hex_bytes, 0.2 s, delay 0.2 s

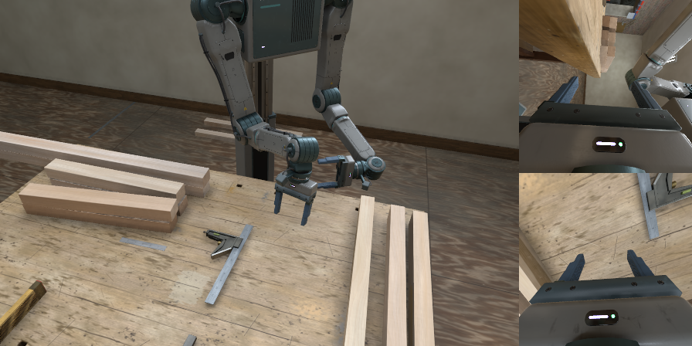R 89 780 838, -13 97 -19, -84 -1 55, 80. L 218 851 1133, -99 0 -16, 0 -100 0, 100. Camera 1743, 0 60 80, 100 0 0

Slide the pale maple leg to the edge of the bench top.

7DD59E80182F80A73245F800800800800800800176
